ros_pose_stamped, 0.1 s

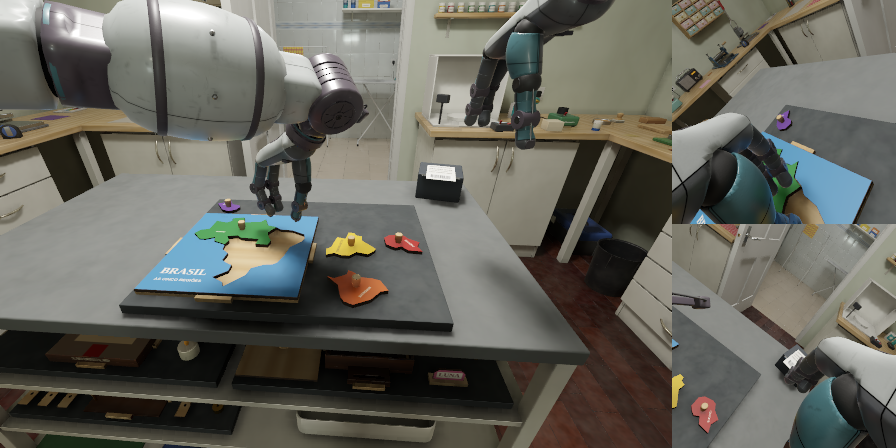R 724 -261 278, 0 0 -100, 100 0 0, 119, tips 21 -14 152, 30 130 154, 6 130 155. L 828 74 97, -1 3 -100, -59 -80 -2, 32, tips 22 -32 154, 30 -84 155, 6 -84 155. Camera 269 -4 373, 87 -4 -49, -4 -100 0
right_pose: {position: {x: 0.7244, y: -0.2610, z: 0.2781}, orientation: {x: -0.707, y: -0.707, z: 0.000, w: 0.000}}
right_gripper: {position: 0.1190}
right_thumb: {thumb_x: 0.0213, thumb_y: -0.0135, thumb_z: 0.1519}
right_index: {index_x: 0.0300, index_y: 0.1295, index_z: 0.1536}
right_middle: {middle_x: 0.0057, middle_y: 0.1302, middle_z: 0.1545}
left_pose: {position: {x: 0.8276, y: 0.0736, z: 0.0967}, orientation: {x: -0.950, y: 0.312, z: 0.010, w: 0.014}}
left_gripper: {position: 0.0320}
left_thumb: {thumb_x: 0.0216, thumb_y: -0.0317, thumb_z: 0.1535}
left_index: {index_x: 0.0297, index_y: -0.0840, index_z: 0.1545}
left_middle: {middle_x: 0.0060, middle_y: -0.0843, middle_z: 0.1545}

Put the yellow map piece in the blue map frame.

right_pose: {position: {x: 0.7242, y: -0.2609, z: 0.2785}, orientation: {x: -0.707, y: -0.707, z: 0.000, w: 0.000}}
left_pose: {position: {x: 0.8106, y: 0.0216, z: 0.0950}, orientation: {x: -0.892, y: 0.452, z: 0.006, w: 0.007}}
left_gripper: {position: 0.0318}
left_thumb: {thumb_x: 0.0218, thumb_y: -0.0316, thumb_z: 0.1536}
left_index: {index_x: 0.0297, index_y: -0.0846, index_z: 0.1543}
left_middle: {middle_x: 0.0060, middle_y: -0.0846, middle_z: 0.1544}
